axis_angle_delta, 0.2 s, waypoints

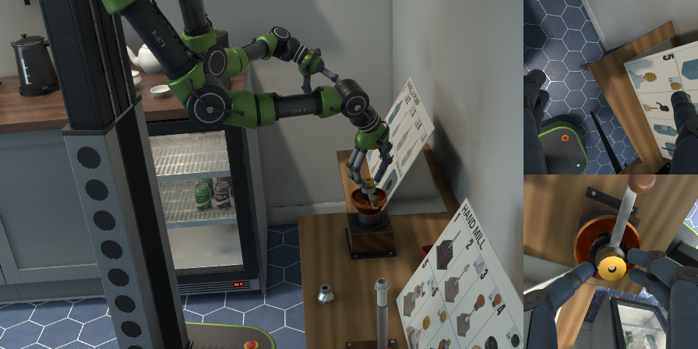R 565 24 196, -9 -6 -99, -79 -60 11, 35, tips 0 -27 146, 12 25 146, -12 26 146. L 393 571 228, 38 18 -91, 88 -37 30, 126, tips 0 75 145, 12 -74 147, -12 -74 147. Base. Camera 670 -1432 974, -23 86 -45, 97 20 -10

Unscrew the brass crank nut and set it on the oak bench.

right position: 0.0 0.0 0.0; rotation: -0.08 0.00 1.00 1.1; gripper: 2.7; thumb: 0.0 0.5 0.0; index: 0.0 -0.4 0.0; middle: 0.0 -0.4 0.0
left position: 0.1 0.0 0.0; rotation: 0.76 -0.65 -0.04 0.1
base: 0.0 0.0 0.0
